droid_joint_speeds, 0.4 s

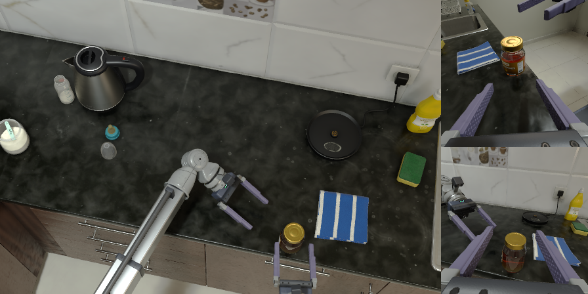R joints 34 15 15 77 -44 99, 641 -371 155, 98 16 -15, 16 -99 0, 80. L joints -17 194 208 60 -93 88, 748 -253 73, -30 -82 -49, -94 35 0, 80. Torso joints 582. Camera 142 -257 1728, 43 8 -90, 21 -98 1

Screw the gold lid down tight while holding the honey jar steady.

[0.02, -0.003, -0.003, 0.02, -0.04, -0.02, 0.00, 0.02, 0.001, 0.001, 0.01, -0.02, -0.01, 0.00, 0.000]
